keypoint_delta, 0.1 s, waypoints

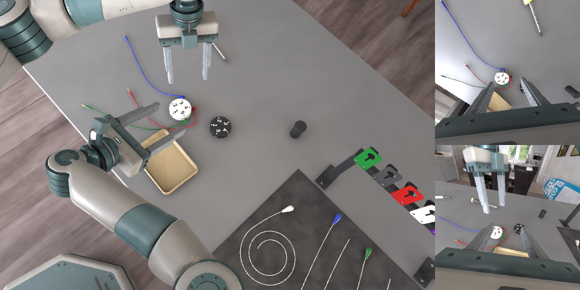R -49 728 347, 63 43 65, 72 0 -70, 76. L -4 736 476, 4 98 -20, 98 0 18, 76. Camera 853, 9 93 37, 100 -10 0

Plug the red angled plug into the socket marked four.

done
